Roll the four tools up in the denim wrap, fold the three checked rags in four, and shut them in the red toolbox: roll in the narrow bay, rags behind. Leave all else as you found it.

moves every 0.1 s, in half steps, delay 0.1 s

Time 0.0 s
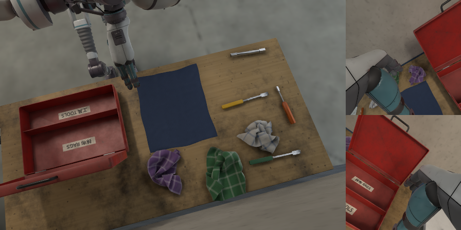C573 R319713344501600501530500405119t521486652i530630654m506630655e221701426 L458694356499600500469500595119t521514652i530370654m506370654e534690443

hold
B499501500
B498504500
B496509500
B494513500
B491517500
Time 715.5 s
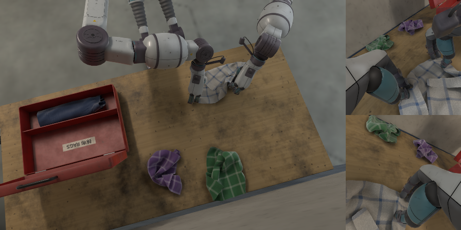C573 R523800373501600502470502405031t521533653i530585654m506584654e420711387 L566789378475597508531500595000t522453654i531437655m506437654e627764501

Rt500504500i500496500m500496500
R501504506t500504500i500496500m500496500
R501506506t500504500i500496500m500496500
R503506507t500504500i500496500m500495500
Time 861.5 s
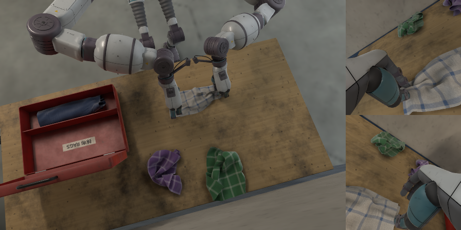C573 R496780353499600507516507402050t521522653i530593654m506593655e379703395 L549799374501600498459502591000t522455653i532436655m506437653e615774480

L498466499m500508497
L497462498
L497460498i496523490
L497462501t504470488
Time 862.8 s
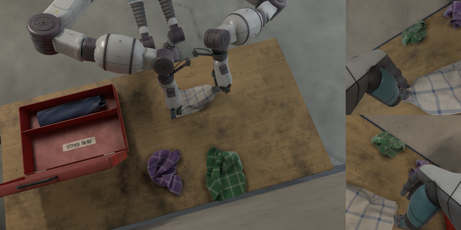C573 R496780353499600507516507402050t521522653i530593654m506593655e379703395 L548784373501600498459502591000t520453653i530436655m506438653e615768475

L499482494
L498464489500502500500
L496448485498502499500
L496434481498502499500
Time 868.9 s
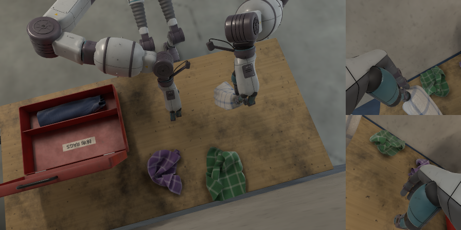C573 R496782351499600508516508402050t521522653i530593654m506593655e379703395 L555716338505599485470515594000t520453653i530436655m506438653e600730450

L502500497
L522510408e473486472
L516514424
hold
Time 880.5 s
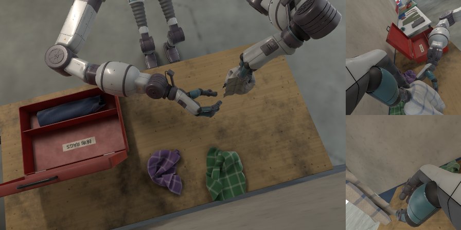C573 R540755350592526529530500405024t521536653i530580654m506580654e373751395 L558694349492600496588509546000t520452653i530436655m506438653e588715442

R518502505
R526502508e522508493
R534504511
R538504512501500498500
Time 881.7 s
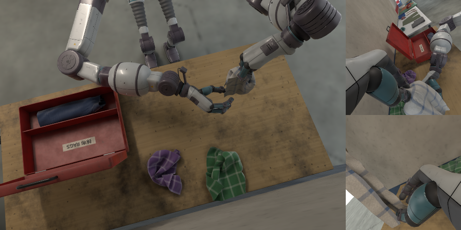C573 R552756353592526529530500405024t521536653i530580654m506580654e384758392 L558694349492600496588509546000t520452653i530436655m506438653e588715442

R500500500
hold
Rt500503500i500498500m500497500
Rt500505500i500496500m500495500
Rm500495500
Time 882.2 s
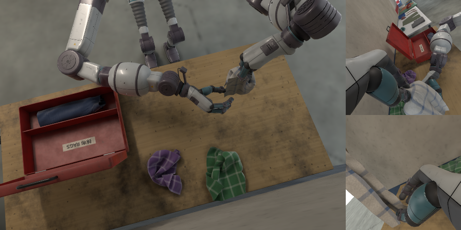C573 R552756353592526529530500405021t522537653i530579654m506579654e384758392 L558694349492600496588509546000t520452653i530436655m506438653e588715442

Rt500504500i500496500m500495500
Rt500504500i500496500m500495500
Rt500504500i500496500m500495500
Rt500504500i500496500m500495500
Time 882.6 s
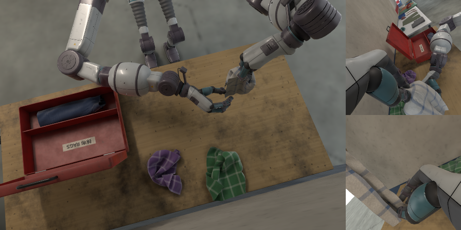C573 R552756353592526529530500405010t522542653i530574654m506572655e384758392 L558694349492600496588509546000t520452653i530436655m506438653e588715442

Rt500504500i500496500m500495500
Rt500504500i500496500m500495500
Rt500504500i500495500m500495500
Rt500504500i500495500m500495500
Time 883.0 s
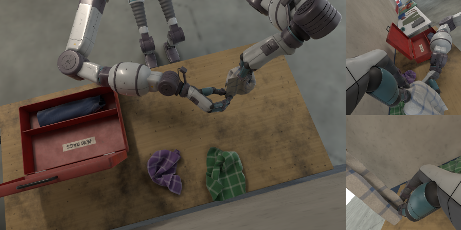C573 R552756353592526529530500405000t522547653i530569655m506566655e384758392 L558694349492600496588509546000t520452653i530436655m506438653e588715442

Rt499504500i500495500m500495500
Rt499505500i500494500
Rt500506499i500493499
Rt500509497i499493498m500496498
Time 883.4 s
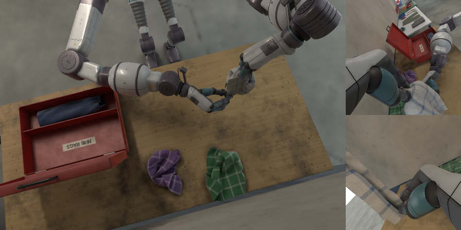C573 R552756353592526529530500405000t522548654i530566656m505562655e384758392 L558694349492600496588509546000t520452653i530436655m506438653e588715442

Rt502522492i499485494m501492496
Rt503534486i498478490m501489494
Rt504538484i498477489m501489494
hold
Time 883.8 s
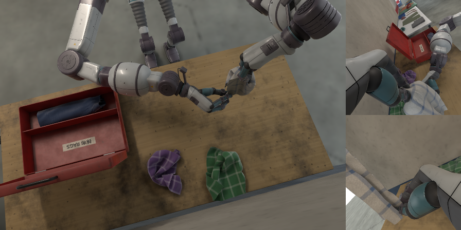C573 R552756353592526529530500405000t520546655i532562655m505559654e384758392 L558694349492600496588509546000t520452653i530436655m506438653e588715442

Ri497480490m502491495
Rm503492496
hold
hold
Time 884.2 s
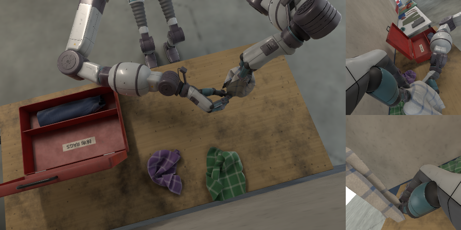C573 R552756353592526529530500405000t520550654i528565655m505559654e384758392 L558694349492600496588509546000t520452653i530436655m506438653e588715442

Rm501491494
Rm501490494
hold
hold
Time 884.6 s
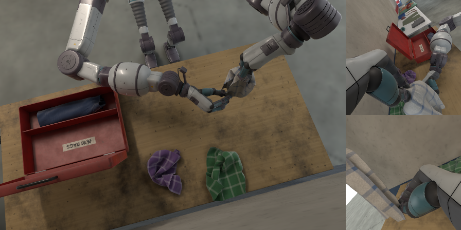C573 R552756353592526529530500405000t520550654i528565655m506560655e384758392 L558694349492600496588509546000t520452653i530436655m506438653e588715442

hold
hold
hold
hold
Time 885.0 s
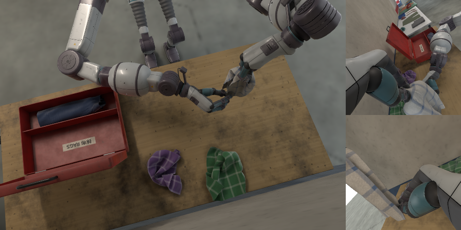C573 R552756353592526529530500405000t521550654i528565655m507560655e384758392 L558694349492600496588509546000t520452653i530436655m506438653e588715442

hold
hold
hold
hold
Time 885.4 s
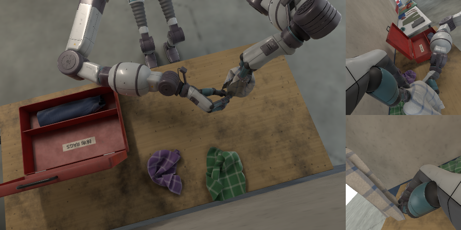C573 R552756353592526529530500405000t521550654i528565655m507560655e384758392 L558694349492600496588509546000t520452653i530436655m506438653e588715442

hold
hold
hold
hold
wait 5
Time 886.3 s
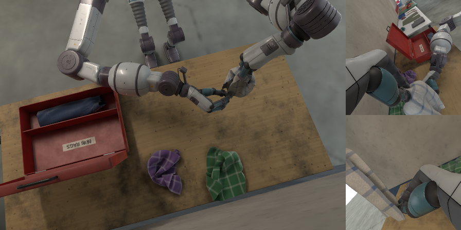C573 R552756353592526529530500405000t521550654i528565655m507559654e384758392 L558694349492600496588509546000t520452653i530436655m506438653e588715442

hold
hold
hold
hold
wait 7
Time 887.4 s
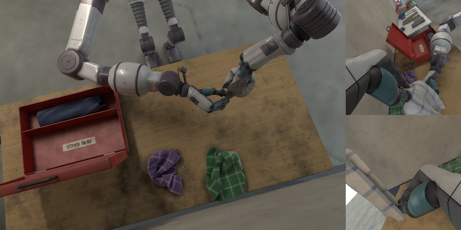C573 R552756353592526529530500405000t522550654i528565655m507559654e384758392 L558694349492600496588509546000t520452653i530436655m506438653e588715442

hold
hold
hold
hold
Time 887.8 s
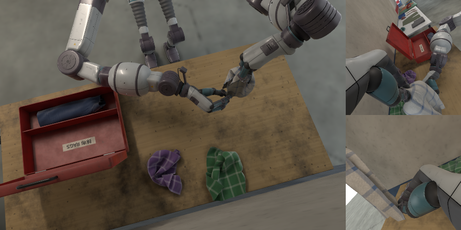C573 R552756353592526529530500405000t522550654i528565655m507559654e384758392 L558694349492600496588509546000t520452653i530436655m506438653e588715442

hold
hold
hold
hold
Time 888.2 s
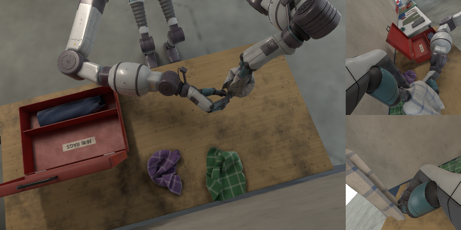C573 R552756353592526529530500405000t522550654i528565655m507559654e384758392 L558694349492600496588509546000t520452653i530436655m506438653e588715442

hold
hold
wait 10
R495494497499500504500
R487486494497500508500 L503502499500498500500
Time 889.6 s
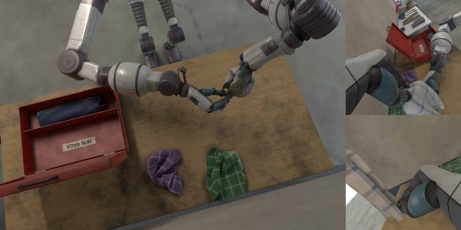C573 R552756353592526529530501405000t522550654i528565655m507559654e384757392 L558694349492600496588509546000t520452653i530436655m506438653e588715442

R476468489494500515500 L506506502500494500500
R466458486492500522500e475394495 L509510504500490500500
R456442479491500528500e472372498 L512512504500488500500e522512518
R451438476490500532500 L512512504498488499500
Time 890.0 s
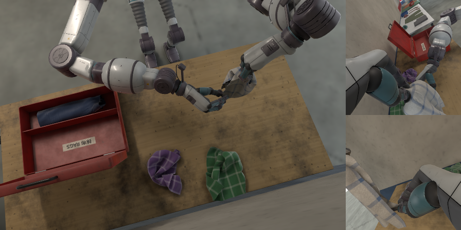C573 R545749350588540527530500405000t522550654i528565655m507559654e379739391 L560696349493600496585509551000t520452653i530436655m506438653e591717444

R451432476491500535500 L512512504498486499500
R454432478489500536500 L512514504500486500500
R460428480488498535500 L515516503500486500500
R464426482487498533500 L517518504499486502500
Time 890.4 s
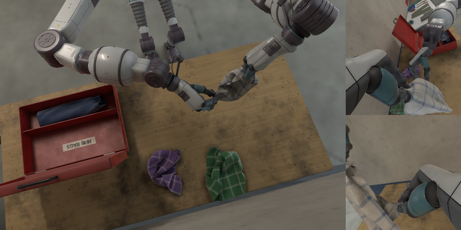C573 R535736345576561523530499405000t522550654i528565655m507559654e377719393 L562698350494600495580508559000t520452653i530436655m506438653e596721447

R467424484487500533500e509418511 L517516504499484502500
R470422484486502531500e516416511 L517516507500484500500
R471418485486502531500i501476489e521420512 L515516506500484500500
R471422485486502531500e524430511 L515518506502484501500
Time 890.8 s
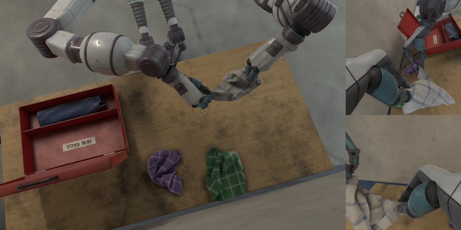C573 R529723342563576517530497405000t522550654i528566655m507559654e378707394 L565701351494600494574508567000t520452653i530436655m506437653e599724449

R479422488486500531500e531432512 L515520503502482504500
R485420490485502529500e537428513 L513522502504478505500
R495418494483502527500e543426515 L513526502506476509500
R501416498482502526500e550444508 L512526504508474510500
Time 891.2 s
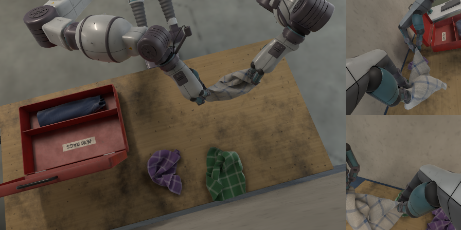C573 R524707339546588508530493405000t522551654i529566656m507559654e384693397 L568706351492600495563509577000t520452653i530436655m506437653e603728453

R506422499483502525500e552464502 L512524504506476512500
R506436499486504520500 L509524501506478509500
R504456498490502515500 L506518499504484508500
R501472498493502510500e520488502 L503510499504490505500
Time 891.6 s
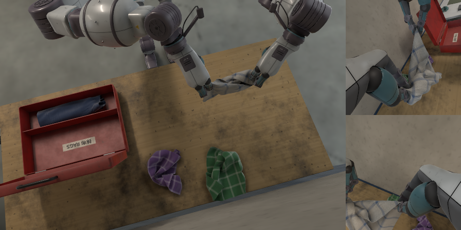C573 R524693338532595497530487405000t522551654i529566656m507559654e393684398 L570711352486599498549509587000t520452653i530436655m506438653e607733457

R498486499e511500498
Re505506496 L500500500
hold
hold
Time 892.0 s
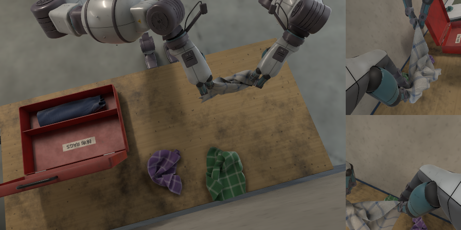C573 R524690338529596495530486405000t522551654i529566656m507559654e396682398 L570711352484599499547509588000t520452653i530436655m506438653e607734457

hold
hold
hold
R500500500
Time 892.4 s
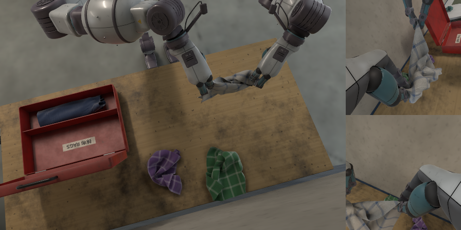C573 R524690338529596495530486406000t522551654i529566656m507559654e396683398 L570711352484599499547509588000t520452653i530436655m506438653e607734457

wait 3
Lt505472488i499522490m501507496
Lt503487495i500507496m500497499
Lt502506499i500489499m500486500
Lt502515501i501482500m500483501
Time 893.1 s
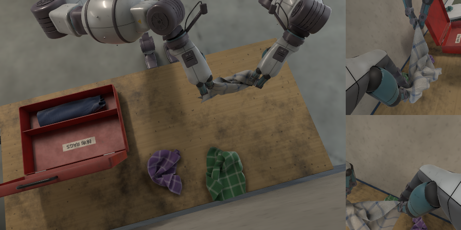C573 R524690338529596495530486406000t522551654i529566656m507559654e396683398 L570711352484599499547509588000t520451652i530435655m506435653e607734457

Lt502519502i500481500m500482501
Lt500513502i500488500m500490501
Lt500504500
Li500501500
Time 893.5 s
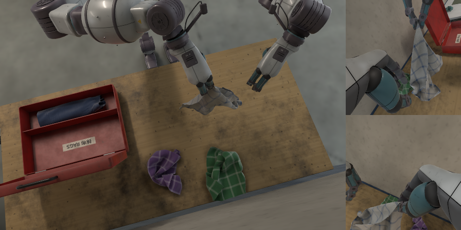C573 R524690338529596495530486406000t522551654i529566656m507559654e396683398 L570711352484599499547509588032t522468653i530416655m506416654e607734457

Li500501500m500501500
hold
hold
hold
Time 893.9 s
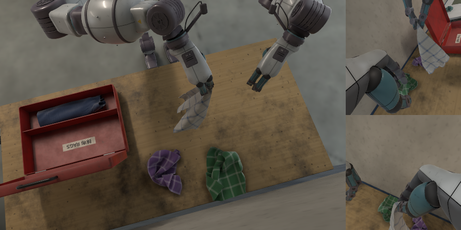C573 R524690338529596495530486406000t522551654i529566656m507559654e396683398 L570711352484599499547509588030t522467653i530417654m506417654e607734457

hold
hold
hold
hold
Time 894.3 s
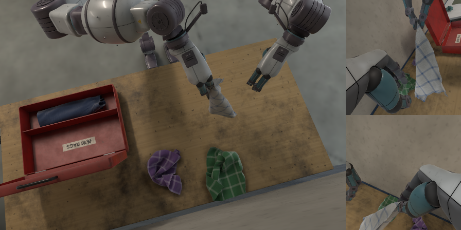C573 R524690338529596495530486406000t522551654i529566656m507559654e396683398 L570711352484599499547509588030t522467653i530417654m506417654e607734457

hold
hold
hold
hold
